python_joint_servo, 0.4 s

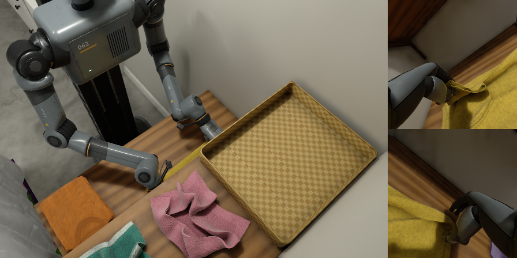R joints 15 14 -38 80 -17 -48 54, 618 -96 822, 19 1 -98, 98 0 19, 53, tips 17 12 123, 27 81 124, 6 82 124, -16 82 121. L joints -13 11 -24 102 -37 -36 51, 535 191 859, 40 4 -92, -91 -10 -40, 0, tips 16 -47 120, 24 -58 125, 6 -57 124, -13 -51 121. Torso joints 750. Base. Camera 875 -259 2010, -37 33 -87, 64 77 2
right.servo_j([0.257, 0.249, -0.656, 1.398, -0.293, -0.832, 0.942])
right.gripper.move(0.053)
right.move_thumb(0.017, 0.012, 0.123)
right.move_index(0.027, 0.081, 0.124)
right.move_middle(0.006, 0.082, 0.124)
right.move_ring(-0.016, 0.082, 0.121)
left.servo_j([-0.232, 0.197, -0.410, 1.780, -0.652, -0.630, 0.893])
left.gripper.move(0.000)
left.move_thumb(0.016, -0.047, 0.120)
left.move_index(0.024, -0.058, 0.125)
left.move_middle(0.006, -0.057, 0.124)
left.move_ring(-0.013, -0.051, 0.121)
torso.move(0.750)
base.move(0.000, 0.000, 0.000)

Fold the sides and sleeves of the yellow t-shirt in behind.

right.servo_j([0.293, 0.236, -0.658, 1.378, -0.236, -0.878, 0.907])
right.gripper.move(0.057)
right.move_thumb(0.017, 0.010, 0.123)
right.move_index(0.027, 0.083, 0.124)
right.move_middle(0.006, 0.084, 0.124)
right.move_ring(-0.016, 0.084, 0.121)
left.servo_j([-0.231, 0.197, -0.410, 1.779, -0.652, -0.629, 0.893])
left.move_thumb(0.022, -0.075, 0.104)
left.move_index(0.022, -0.036, 0.114)
left.move_middle(0.006, -0.046, 0.119)
